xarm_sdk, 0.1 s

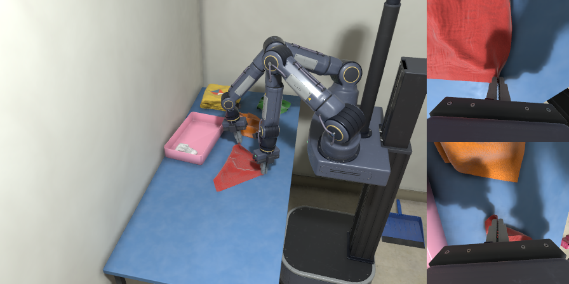R 504 -54 42, -24 0 -97, -97 0 24, 2. L 352 109 13, 5 4 -100, -76 -65 -6, 3. Base. Camera 184 1401 1159, 24 -76 -60, -96 -28 -3
right.set_servo_cartesian([503.7, -54.4, 42.2, 165.8, 0.1, -90.2])
right.set_gripper_position(13)
left.set_servo_cartesian([352.1, 109.0, 13.0, -176.6, -0.1, -49.4])
left.set_gripper_position(26)
base.move(0.0, 0.0, 0.0)

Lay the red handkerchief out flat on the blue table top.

right.set_servo_cartesian([504.0, -53.6, 45.4, 166.5, 0.0, -88.7])
right.set_gripper_position(0)
left.set_servo_cartesian([353.1, 108.8, 16.4, -176.6, -0.1, -49.4])
left.set_gripper_position(47)
